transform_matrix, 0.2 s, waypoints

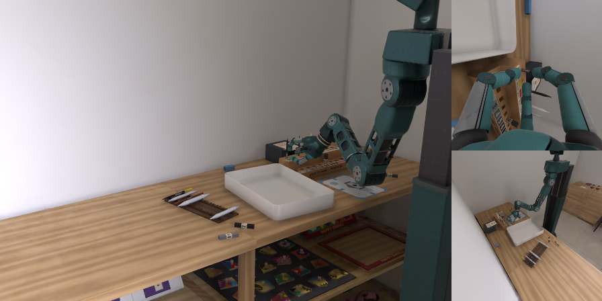R 623 -70 112, 90 6 -43, 40 -52 76, 24, tips 0 -20 153, 17 10 153, -18 10 152. Base. Camera -879 1284 747, 79 -54 -30, -56 -83 0
matrix: 0.173 0.396 0.902 0.623 0.853 -0.519 0.064 -0.070 0.493 0.758 -0.427 0.112; gripper: 0.024; thumb: 0.000 -0.020 0.153; index: 0.017 0.010 0.153; middle: -0.018 0.010 0.152
base: 0.000 0.000 0.000

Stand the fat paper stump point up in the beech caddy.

matrix: 0.234 0.414 0.880 0.619 0.734 -0.668 0.120 -0.008 0.638 0.618 -0.460 0.119; index: 0.017 0.010 0.152; middle: -0.017 0.010 0.152
